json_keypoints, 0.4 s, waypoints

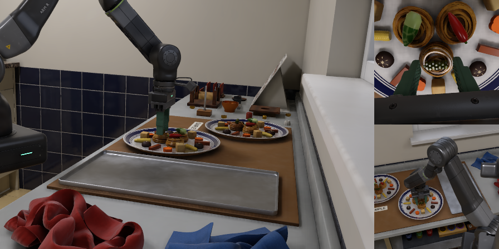R 338 420 54, 0 0 -100, 42 -91 0, 46. Base. Camera 1138 -518 356, -59 78 -22, 79 61 6
{"arm": {"points": [338.4, 420.2, 174.3, 324.2, 450.4, 54.4, 351.9, 390.5, 54.2]}, "base": [0.0, 0.0, 0.000]}

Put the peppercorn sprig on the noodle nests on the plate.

{"arm": {"points": [338.6, 419.7, 179.6, 324.4, 449.8, 59.7, 352.1, 390.1, 59.5]}, "base": [0.1, 0.0, 0.000]}
